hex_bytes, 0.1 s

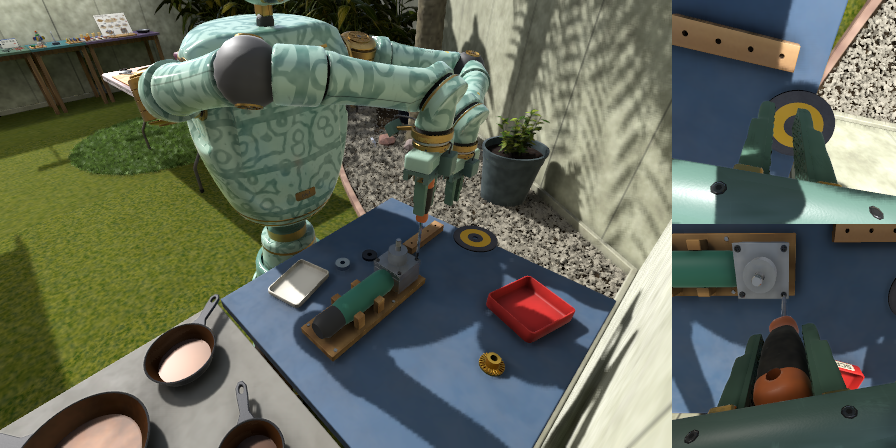R 151 370 568, -1 100 0, 57 1 82, 31. L 268 471 746, 0 100 0, 74 1 68, 17. Base. Camera 585, -3 58 81, 100 5 0

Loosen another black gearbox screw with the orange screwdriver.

7F98027FE80E7FFA35FFF800800800800800800D98800800800
